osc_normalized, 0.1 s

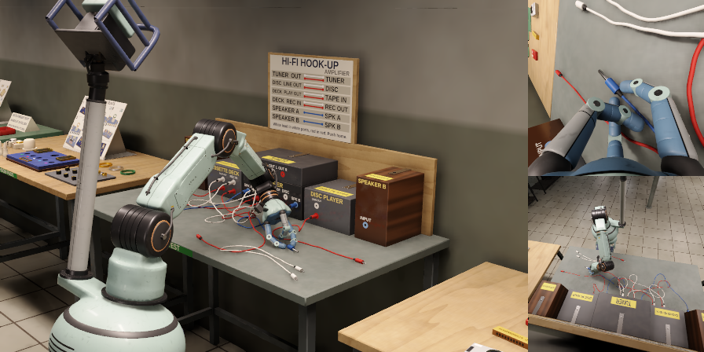R 511 34 16, -17 -69 -70, 18 68 -71, 26, tips 0 29 102, 16 6 145, -16 6 146. Base. Camera -931 -1426 745, 66 72 -24, 74 -68 0

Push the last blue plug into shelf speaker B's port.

[0.000, 0.000, 0.000, 0.004, 0.004, -0.001, 0.52, 0.000, 0.000, 0.000, 0.002, 0.019, 0.005, 0.000, 0.019, 0.005, 0.000, 0.000, 0.000]
